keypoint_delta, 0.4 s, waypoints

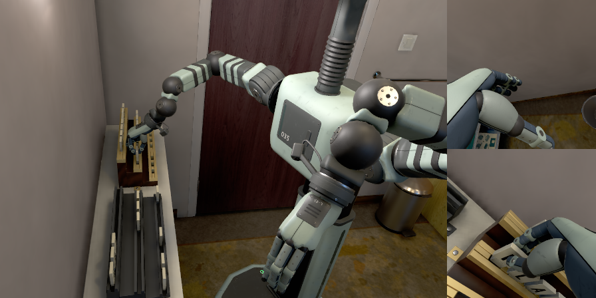R -242 729 1045, -3 100 -4, -99 -4 -11, 3, tips 12 30 104, 20 46 105, 5 47 104, -8 36 47. L 142 429 357, 0 100 0, 67 0 74, 81, tips 13 10 103, 18 -89 104, 3 -89 105, -11 -90 102. Base. Camera 862, 5 55 83, 100 -10 0

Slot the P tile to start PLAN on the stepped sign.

R499515500497500501506501502t501512496i498494498m500495498r500500500 L500500500 B500500500
